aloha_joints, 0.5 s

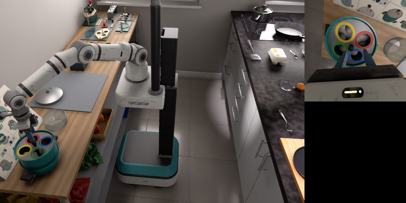R joints -55 59 47 1 74 32, 480 595 190, -1 0 -100, 38 -93 -1, 47. Torso joints 598. Base. Camera -191 1341 1106, 9 -75 -66, -99 -11 -1
[-0.952, 1.029, 0.829, 0.014, 1.286, 0.562, 0.42, 0.598, 0.000, 0.000, 0.000]

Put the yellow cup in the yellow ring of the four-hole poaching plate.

[-0.819, 0.682, 1.388, 0.008, 1.063, 0.391, 0.60, 0.598, 0.000, 0.000, 0.000]
